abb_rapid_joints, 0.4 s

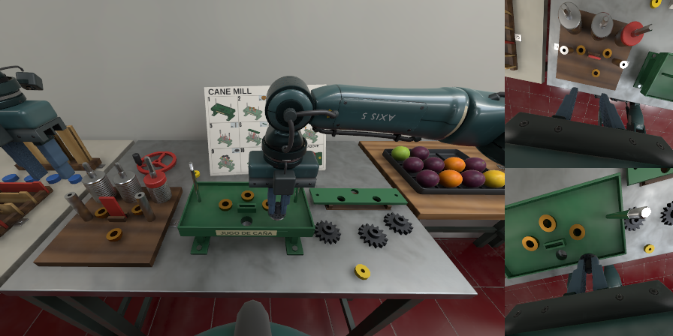R joints 101 26 -89 110 -78 92 -95, 379 -50 129, 0 -1 -100, -1 -100 1, 12. L joints 125 72 -103 107 107 -106 36, 390 363 212, 0 -1 -100, -1 -100 1, 41. Torso joints 291. Base. Head 0 38. Camera 116 0 432, 79 0 -61, 0 -100 0
T_ROB_R: MoveAbsJ [101.3,25.6,-89.1,110.0,-78.3,92.3,-94.9], vmax, fine, tool0;
T_ROB_R: g_MoveTo 11.7;
T_ROB_L: MoveAbsJ [125.5,71.6,-103.4,106.7,106.9,-106.1,35.7], vmax, fine, tool0;
T_ROB_L: g_MoveTo 41.0;
Set_torso [291.5];
Set_base [0.0,0.0,0.0];
Set_head [0.1,37.8];

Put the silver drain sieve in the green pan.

T_ROB_R: MoveAbsJ [100.1,14.4,-89.5,100.1,-79.9,91.3,-93.7], vmax, fine, tool0;
T_ROB_R: g_MoveTo 0.1;
T_ROB_L: MoveAbsJ [125.5,71.6,-103.4,106.7,106.9,-106.0,35.8], vmax, fine, tool0;
Set_head [0.0,37.8];
